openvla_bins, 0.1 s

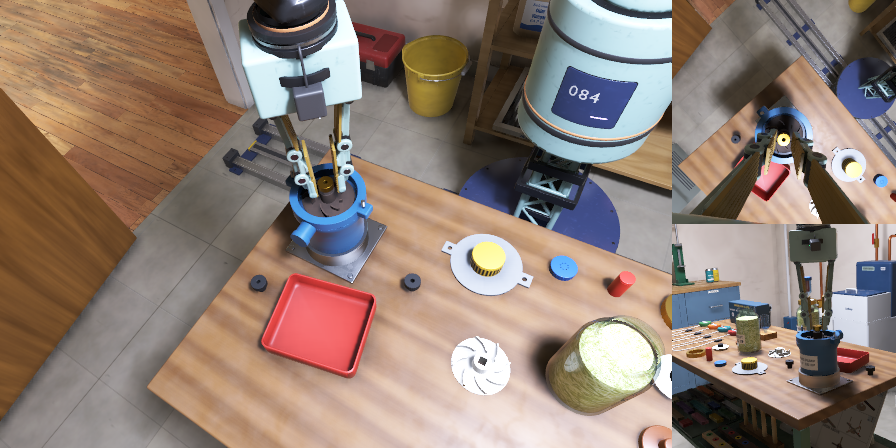R -17 -69 655, 11 55 83, 98 -20 1, 29. Camera 1481, -11 -55 -83

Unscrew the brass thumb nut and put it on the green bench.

128 128 128 130 139 145 1
